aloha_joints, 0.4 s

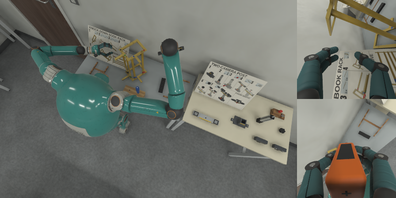R joints 133 109 -71 107 -64 101 -1, 367 -376 578, 47 15 -87, -68 -56 -47, 35, tips 0 -26 145, 12 26 145, -12 26 146. L joints 38 76 -47 125 39 4 43, 451 104 270, 51 -85 -13, -29 -3 -96, 40, tips 0 29 145, 12 -28 146, -12 -28 146. Torso joints 467. Base. Camera -155 -489 1295, 31 12 -94, 40 -92 1
[0.672, 1.320, -0.829, 2.190, 0.677, 0.065, 0.756, 0.31, 0.000, 0.029, 0.145, 0.012, -0.028, 0.146, -0.012, -0.028, 0.146, 2.324, 1.896, -1.236, 1.863, -1.112, 1.757, -0.022, 0.28, 0.000, -0.026, 0.145, 0.012, 0.026, 0.145, -0.012, 0.026, 0.146, 0.467, 0.000, 0.000, 0.000]

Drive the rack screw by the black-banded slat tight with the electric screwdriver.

[0.743, 1.300, -0.873, 2.222, 0.826, -0.169, 0.847, 0.31, 0.000, 0.029, 0.145, 0.012, -0.029, 0.146, -0.012, -0.028, 0.146, 2.296, 2.001, -1.203, 1.749, -1.184, 1.782, -0.309, 0.16, 0.000, 0.006, 0.130, 0.012, -0.003, 0.134, -0.012, 0.000, 0.136, 0.467, 0.000, 0.000, 0.000]
